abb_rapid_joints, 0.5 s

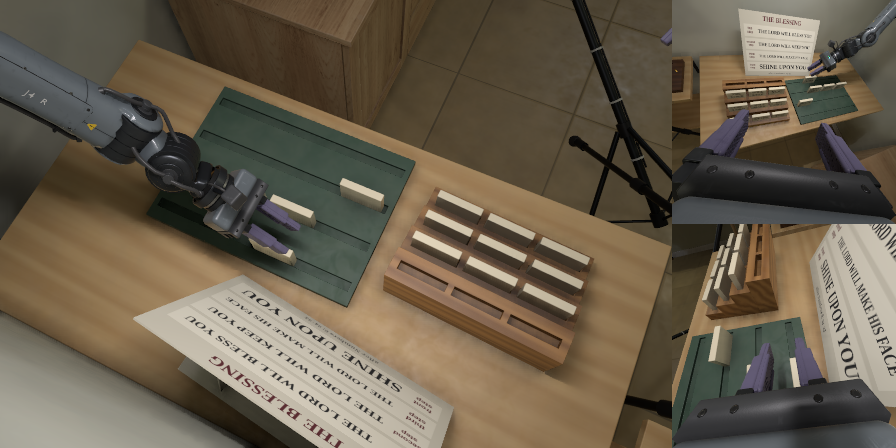R joints -28 63 -46 98 25 2 -135, 269 -353 118, 71 30 -64, 39 -92 0, 32. L joints 60 57 -72 108 -52 20 -131, 438 115 407, -5 -78 -63, -100 2 5, 94. Torso joints 756. Base. Camera 587 -453 998, -30 19 -94, 66 75 -6
T_ROB_R: MoveAbsJ [-28.3,62.7,-45.8,98.1,25.2,1.7,-135.5], vmax, fine, tool0;
T_ROB_R: g_MoveTo 31.7;
T_ROB_L: MoveAbsJ [59.6,57.4,-72.2,108.3,-51.6,20.0,-131.2], vmax, fine, tool0;
T_ROB_L: g_MoveTo 94.0;
Set_torso [756.4];
Set_base [0.0,0.0,0.0];

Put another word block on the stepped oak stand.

T_ROB_R: MoveAbsJ [-28.6,60.2,-46.7,91.1,26.3,7.3,-135.0], vmax, fine, tool0;
T_ROB_L: MoveAbsJ [59.6,57.4,-72.2,108.3,-51.6,20.0,-131.1], vmax, fine, tool0;
Set_base [0.1,-0.1,0.0];
